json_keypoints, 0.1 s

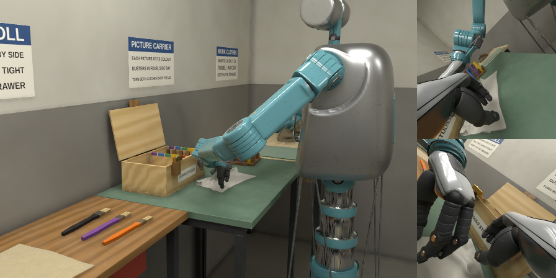R 497 37 60, 35 20 -91, 79 46 41, 32, tips 15 24 124, 21 70 125, 4 70 125. L 407 85 34, 2 -34 -94, -6 94 -34, 26, tips 16 -23 125, 21 -64 125, 4 -64 125. Base. Camera -145 1436 465, 41 -89 -18, -91 -42 1
{"right": {"points": [454.5, 12.7, 170.1, 476.4, 25.4, 49.9, 517.1, 49.0, 70.9], "thumb": [15.1, 23.8, 124.2], "index": [21.1, 70.4, 125.3], "middle": [4.0, 70.2, 125.2]}, "left": {"points": [403.9, 126.2, 146.5, 405.3, 106.6, 25.9, 407.9, 63.6, 41.6], "thumb": [16.4, -23.3, 125.2], "index": [21.1, -63.9, 125.2], "middle": [4.4, -64.4, 125.3]}, "base": [0.0, 0.0, 0.000]}

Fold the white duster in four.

{"right": {"points": [455.1, 7.6, 182.3, 451.5, 4.8, 58.6, 502.0, 36.0, 71.3], "thumb": [15.2, 18.4, 124.2], "index": [21.1, 74.0, 125.3], "middle": [4.1, 73.9, 125.2]}, "left": {"points": [398.5, 112.8, 165.0, 399.2, 104.6, 41.3, 401.4, 45.5, 60.9], "thumb": [15.4, -17.8, 124.2], "index": [21.1, -75.1, 125.3], "middle": [4.4, -74.6, 125.3]}, "base": [-0.2, 0.0, 0.000]}
